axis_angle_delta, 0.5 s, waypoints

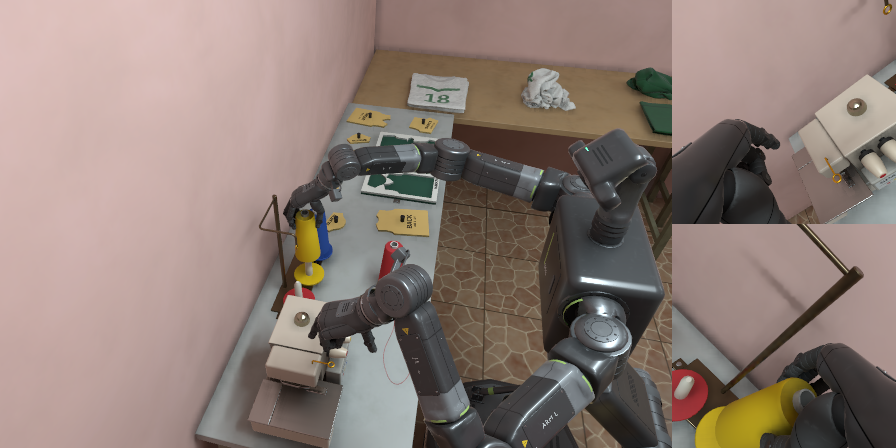R 699 -95 231, 0 0 -100, 97 22 0, 47, tips 15 17 124, 22 79 126, 4 79 126, -12 72 122, -28 73 109. L 492 325 346, 0 0 -100, -100 0 0, 72, tips 15 12 123, 15 -105 124, 6 -43 74, -10 -40 66, -21 -39 59. Base. Camera 362 848 1127, 19 -72 -67, -97 -25 -1

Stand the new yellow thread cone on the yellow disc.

right position: 0.0 0.0 -7.4; gripper: 3.2; thumb: 0.1 2.6 -0.6; index: -0.1 -1.7 -0.3; middle: 0.1 -1.2 -0.3; ring: 0.0 -0.1 0.0; little: 0.0 0.0 0.0
left position: 0.0 0.0 0.0; rotation: 0.45 0.89 -0.06 0.1; gripper: 7.2; thumb: 0.0 0.0 0.0; index: 0.0 0.0 0.0; middle: 0.0 0.0 0.0; ring: 0.0 0.0 -0.1; little: 0.0 0.0 0.0
base: 0.0 0.0 0.0
